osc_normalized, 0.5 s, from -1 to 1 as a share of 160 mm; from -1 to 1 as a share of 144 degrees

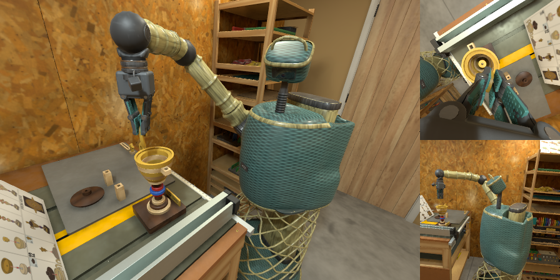R 652 132 1208, 1 2 -100, 94 -35 0, 8. Base. Camera 658 668 1401, -34 -84 -41, -93 36 4

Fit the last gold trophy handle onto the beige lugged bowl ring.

[-0.190, 0.282, 0.010, -0.001, -0.001, 0.146, 1.00, 0.000, 0.000, 0.000]
